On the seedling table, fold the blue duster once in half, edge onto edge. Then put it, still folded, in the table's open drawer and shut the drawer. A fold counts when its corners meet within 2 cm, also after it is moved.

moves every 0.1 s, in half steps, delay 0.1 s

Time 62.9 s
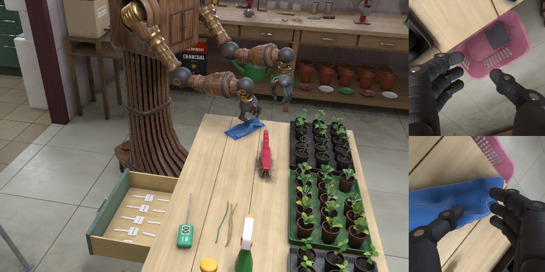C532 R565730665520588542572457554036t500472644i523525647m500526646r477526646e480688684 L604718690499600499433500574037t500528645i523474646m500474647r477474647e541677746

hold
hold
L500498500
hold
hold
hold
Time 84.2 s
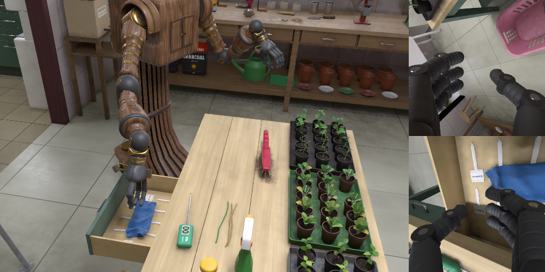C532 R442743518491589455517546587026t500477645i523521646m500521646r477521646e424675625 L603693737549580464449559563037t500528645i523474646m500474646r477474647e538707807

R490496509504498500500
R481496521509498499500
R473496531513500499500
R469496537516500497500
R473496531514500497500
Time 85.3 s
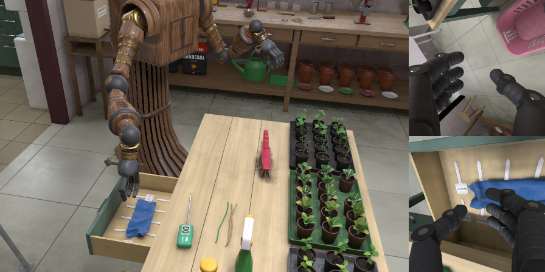C532 R434743527493595468517533593026t500477645i523521646m500521646r477521646e412676626 L603692738549580464449559563037t500528645i523474646m500474646r477474647e538706807

R512484490484492503500
R522474482474490501500
R530466477467486502500
R533462476463484503500
R532464478465486502500
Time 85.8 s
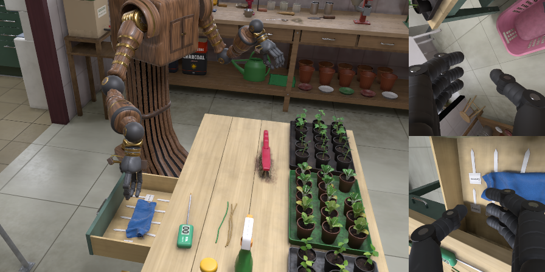C532 R440736522495585448508553585026t500477645i523521646m500521646r477521646e405679630 L603692738549580464449559563037t500528645i523474646m500474646r477474647e538706807

R523474483474490501500
R515482489482492502500
R507490494489496500500
hold
hold
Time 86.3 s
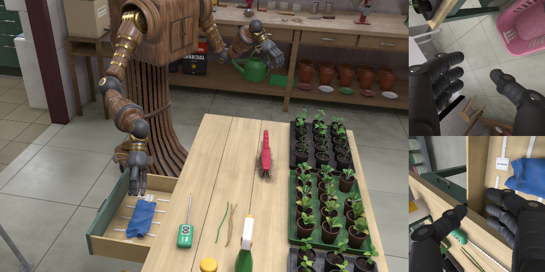C532 R445731518498574433501567574026t500477645i523521646m500521646r477521646e403680632 L603692737549580464449559563037t500528645i523474646m500474646r477474647e538706807

R500500500
R500506500e503506499 L500506500e500506500
R500518500e500518500 L500518500e500518500
R500532500e500532500 L500530500e502532501
R500542500e500540500 L500540500e499540502
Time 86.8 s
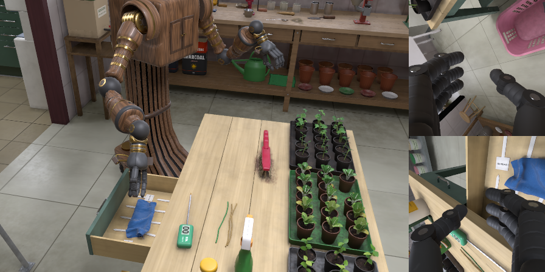C532 R445734518499574432501568574026t500477645i523521646m500521646r477521646e403684632 L603695738549580464449559563037t500528645i523474646m500474646r477474647e538710807

R500550500e504544501 L500550500e494544504
R500548500e504544501 L499550502e493544502
R500540500e500542500 L499542502e500542500
R500540500e500542500 L500540500e500542500
R499538502e498540499 L500536500e503540499
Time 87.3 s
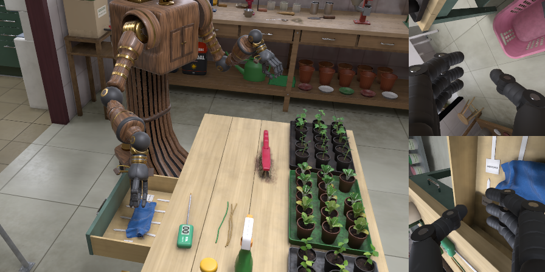C532 R445746518499574432501568574026t500477645i523521646m500521646r477521646e404696632 L603709738549580465449559563037t500528645i523474646m500474646r477474647e537722807

R499540502e500540500 L500540500e501540498
R500540500e500540500 L500540500e500540500
R500538500e500540500 L498538499e501540498
R500538500e500540500 L500538500e501540498
R500538500e500540500 L500538500e503540499
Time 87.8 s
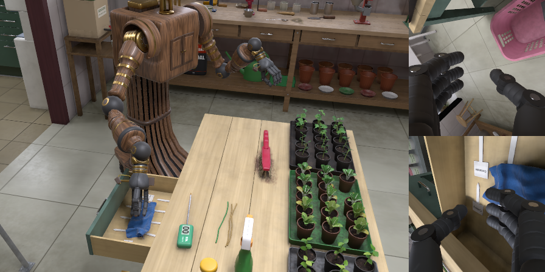C532 R445758518499574432501568574026t500477645i523521646m500521646r477521646e404708632 L603720738549580464449559563037t500528645i523474646m500474646r477474647e537734807

R500540500e500540500 L499538502e502540501
R500536500e498538499 L499536502e503540499
R500530500e496536499 L500530500e506538496
R500518500e494526498 L500518500e508528495
hold
